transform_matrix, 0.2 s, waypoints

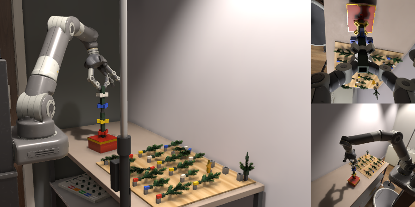R 489 423 1119, 13 -31 -94, 97 25 5, 14, tips 0 -20 175, 30 94 176, 0 17 177, -30 108 170. Base. Camera -204 -1408 1436, 48 85 -21, 87 -49 1
matrix: -0.223 0.966 0.131 0.489 0.917 0.254 -0.307 0.423 -0.330 0.052 -0.943 1.119; gripper: 0.014; thumb: 0.000 -0.020 0.175; index: 0.030 0.094 0.176; middle: 0.000 0.017 0.177; ring: -0.030 0.108 0.170
base: 0.000 0.000 0.000

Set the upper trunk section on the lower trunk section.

matrix: -0.223 0.966 0.131 0.490 0.918 0.254 -0.306 0.422 -0.329 0.052 -0.943 1.109; gripper: 0.000; thumb: 0.000 -0.001 0.167; middle: 0.000 -0.011 0.163
